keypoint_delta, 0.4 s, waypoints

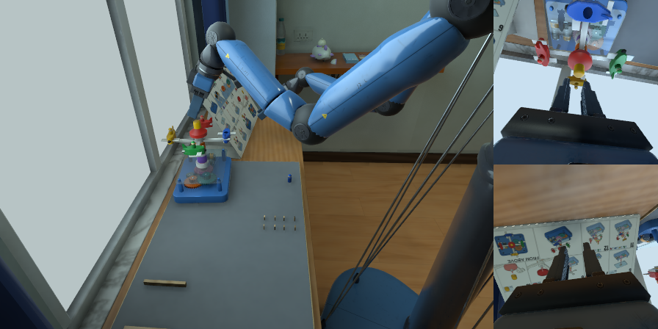R 39 534 1173, -75 66 2, -3 0 -100, 30. L -169 366 845, -43 90 6, -11 1 -99, 24. Base. Camera 1502, -2 55 83, 100 4 0

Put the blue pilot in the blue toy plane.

R500500500 L648568495493497498493498498 B500500500
